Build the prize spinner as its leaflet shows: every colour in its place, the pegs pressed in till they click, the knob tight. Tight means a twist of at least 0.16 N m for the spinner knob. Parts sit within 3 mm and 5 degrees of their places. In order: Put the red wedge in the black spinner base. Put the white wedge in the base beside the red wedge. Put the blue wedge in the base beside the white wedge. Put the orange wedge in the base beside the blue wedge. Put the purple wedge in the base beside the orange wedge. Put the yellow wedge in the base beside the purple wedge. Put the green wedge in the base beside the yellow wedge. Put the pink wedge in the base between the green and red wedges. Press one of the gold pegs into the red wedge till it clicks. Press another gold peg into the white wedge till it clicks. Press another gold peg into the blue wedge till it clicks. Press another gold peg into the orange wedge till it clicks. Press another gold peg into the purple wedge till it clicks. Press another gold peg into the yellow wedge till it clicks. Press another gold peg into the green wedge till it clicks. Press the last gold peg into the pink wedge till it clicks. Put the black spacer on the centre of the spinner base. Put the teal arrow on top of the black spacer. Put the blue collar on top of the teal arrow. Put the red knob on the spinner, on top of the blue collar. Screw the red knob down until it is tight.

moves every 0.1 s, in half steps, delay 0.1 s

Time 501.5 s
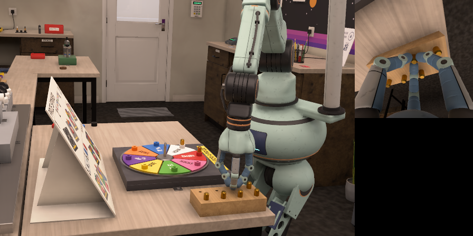C515 R543606515500600500580500440008t500489646i511506646m489506646e563485577

R500496500
R500478500
R501458502
R499444503
R495440507
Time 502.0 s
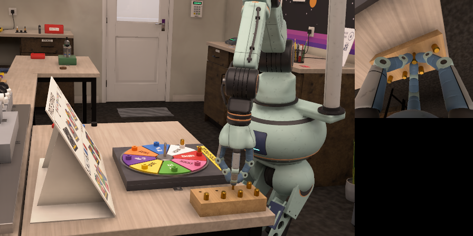C515 R543602515500600500580500440007t500489645i510506646m490506645e563482579

R478450533
R456464564502502499500
R442478588
R436486598500504500500
R432492603
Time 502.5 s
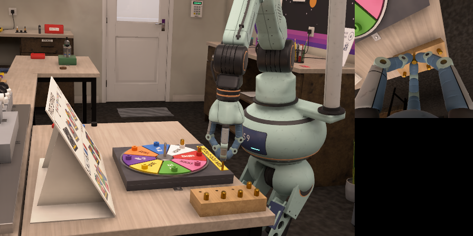C515 R535589528500600500579500439007t500489645i510506646m490506645e561472589

R432494603
R432496603503504501500
R433498600
R433502600500504500500
R432502603
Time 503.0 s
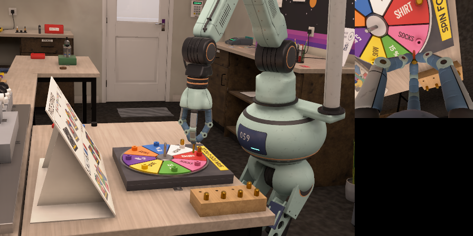C515 R518588553500600500577500437007t500489645i510506646m490506645e554465604

R432502603503502501500
R433504600503504501500
R433506597
R438508593501504502500
R452512573
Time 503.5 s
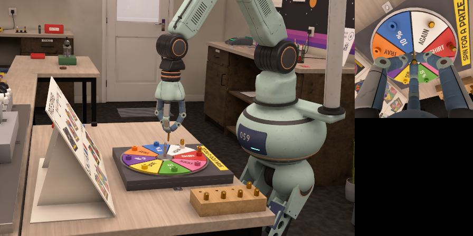C515 R498589583500600499575499434007t500489645i510506646m490506645e547463616

R468512550
R484508525
hold
hold
hold
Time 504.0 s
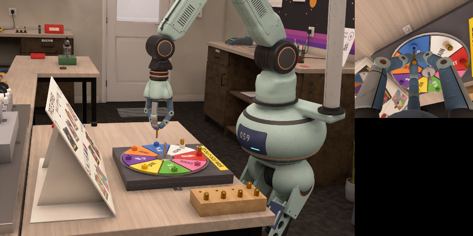C515 R490591595500600500575500433007t500489645i510506646m490506645e542464620

hold
R500510500t500514492i480490486m520489487
R499518498t500517490i476488483m523487484
R499520498m523487483
R500518500
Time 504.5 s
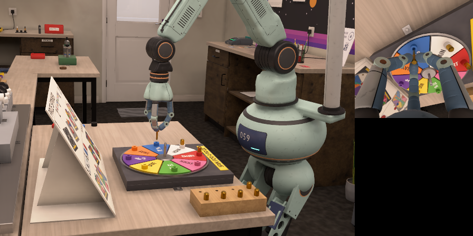C515 R490593595499600500575500433007t500489645i510506645m490506645e541465620

R501524502t500518490
R500530500
R500532500
R500532500
R500532500
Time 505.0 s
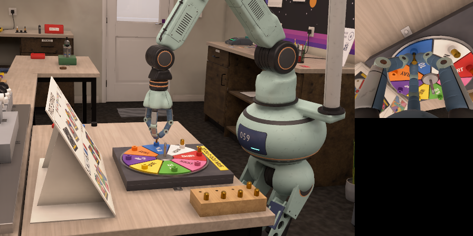C515 R490600595499600500575500433006t500490645i510506645m490506645e538468618

R500530500
R503520501t500518489i477486483
hold
R500510500
R500502500
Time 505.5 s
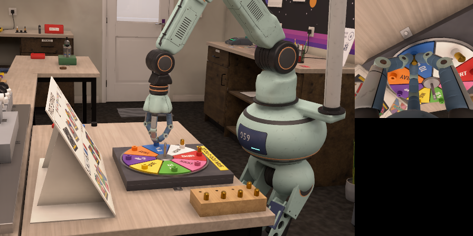C515 R490603595499600500575501433006t500490645i510506645m490506645e536470617

R501498502
R503494501
R502494499
R500494500
hold
